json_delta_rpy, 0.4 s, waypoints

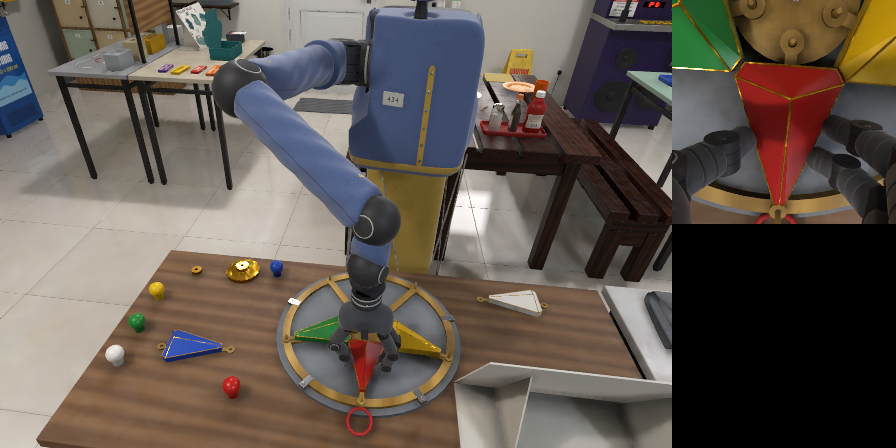R 871 8 42, 1 3 -100, -12 99 3, 47, tips 0 -34 177, 15 40 179, -15 30 179. Base. Camera 1482 83 830, -80 -19 -57, -24 97 1

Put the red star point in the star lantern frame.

{"arm": {"position": {"x": -0.9, "y": 0.2, "z": -3.3}, "rotation": {"roll": 0.0, "pitch": -0.1, "yaw": 0.0}, "grip": 0.30, "thumb": {"thumb_x": 0.0, "thumb_y": -9.9, "thumb_z": -0.1}, "index": {"index_x": 0.0, "index_y": 8.0, "index_z": 0.0}, "middle": {"middle_x": 0.0, "middle_y": 5.0, "middle_z": 0.0}}, "base": {"forward": -0.1, "left": -0.1, "turn_left": 0.0}}
